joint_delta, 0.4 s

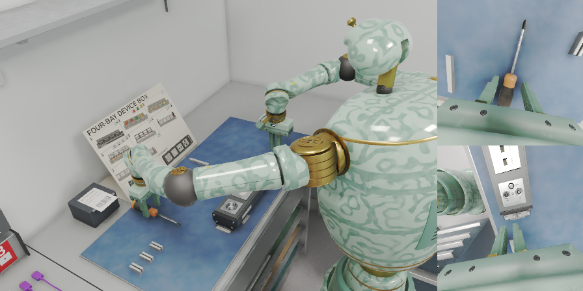R joints 100 4 -96 91 -121 101 -60, 442 49 119, 0 0 -100, 90 43 0, 13. L joints 86 65 -90 68 117 -90 56, 515 523 40, 0 -1 -100, -44 90 -1, 48. Torso joints 280. Base. Camera -416 778 904, 72 -41 -56, -54 -84 -8

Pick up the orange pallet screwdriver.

L482493501489489525487500 B500500500
